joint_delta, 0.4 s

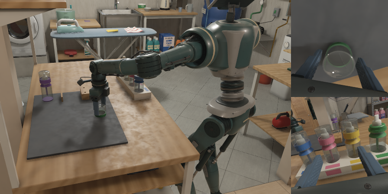R joints 49 32 -81 112 -13 -10 -114, 422 104 125, 38 92 -8, 92 -39 -1, 70. L joints 84 99 -100 99 -91 74 31, 313 557 40, 1 0 -100, 51 -86 1, 68. Torso joints 417. Base. Camera -602 1170 639, 64 -63 -44, -69 -72 3

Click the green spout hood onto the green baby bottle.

L498499498500499495501476 B500500500
